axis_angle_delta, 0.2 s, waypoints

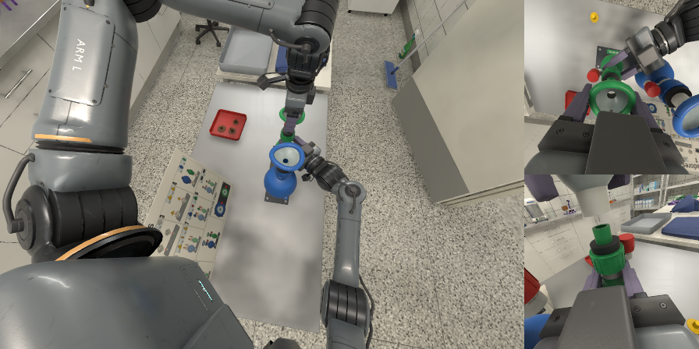R 516 273 923, 6 99 -14, 100 -6 0, 38. L 516 276 1043, 0 0 -100, -77 -63 0, 70. Base. Head 49 67. Camera 198 44 1507, 25 29 -92, 76 -65 0

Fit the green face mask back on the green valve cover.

right position: 0.0 0.0 0.0; rotation: 0.02 -0.23 -0.97 0.4; gripper: 0.0
left position: 0.0 0.0 -1.9; gripper: 6.0
base: 0.0 0.0 0.0
head: -0.1 0.0
